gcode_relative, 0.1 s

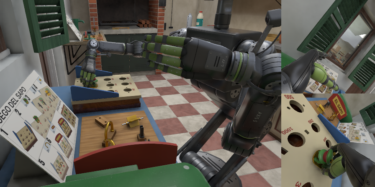R 521 -456 94, 27 -10 -96, 25 97 -3, 45, tips 16 16 124, 22 75 126, 4 78 125, -12 69 122, -28 71 109. L 493 265 430, 19 -98 -5, -94 -17 -29, 96, tips 15 12 123, 21 -106 124, 4 -106 125, -13 -107 122, -28 -104 102. Base. Camera 756 637 518, -43 -80 -41, -89 47 1

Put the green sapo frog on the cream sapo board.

T1 G91 G1 X0.0 Y0.0 Z0.0 A0.0 B0.0 C0.0 S32.8
T1 M100 (thumb) 0.0 -9.1 1.5
T1 M100 (index) 0.5 6.1 1.0
T1 M100 (middle) 0.0 4.1 0.5
T1 M100 (ring) 0.0 1.0 0.0
T2 G91 G1 X-0.3 Y0.1 Z0.1
